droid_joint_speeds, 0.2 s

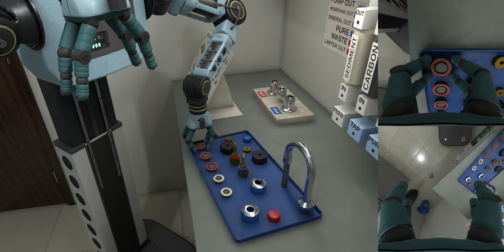R joints -22 134 47 119 -47 83 143, 366 -188 444, 0 0 -100, 0 100 0, 112, tips 19 -66 131, 19 66 131, -19 66 131, -19 -66 131. L joints 51 64 -113 131 -146 63 138, 213 213 21, -1 0 -100, 60 80 -1, 32, tips 19 24 131, 19 -24 131, -19 -24 131, -19 23 131. Torso joints 829. Base. Camera 717 -435 586, -56 66 -51, 79 61 -7

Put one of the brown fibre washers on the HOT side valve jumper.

[0.00, 0.00, 0.00, 0.00, 0.00, 0.00, 0.00, 0.00, 0.000, 0.000, 0.000, 0.000, 0.000, 0.000, 0.000, 0.000, 0.000, 0.000, 0.000, 0.000, 0.00, 0.01, 0.00, -0.01, 0.00, -0.01, -0.01, 0.71, 0.000, 0.000, 0.000, 0.000, 0.000, 0.000, 0.000, 0.000, 0.000, 0.000, 0.000, 0.000, 0.000, 0.000, 0.000, 0.00]
